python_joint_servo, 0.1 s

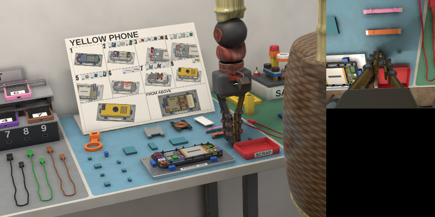R joints -4 44 30 105 3 0 13, 462 31 831, 0 0 -100, -20 -98 0, 9. Torso joints 412. Base. Camera -623 825 1386, 83 -45 -33, -50 -87 -7
arm.servo_j([-0.069, 0.770, 0.529, 1.835, 0.054, 0.002, 0.220])
arm.gripper.move(0.009)
torso.move(0.412)
base.move(0.000, 0.000, 0.000)

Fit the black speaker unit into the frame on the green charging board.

arm.servo_j([-0.072, 0.732, 0.506, 1.875, 0.012, 0.021, 0.264])
arm.gripper.move(0.007)
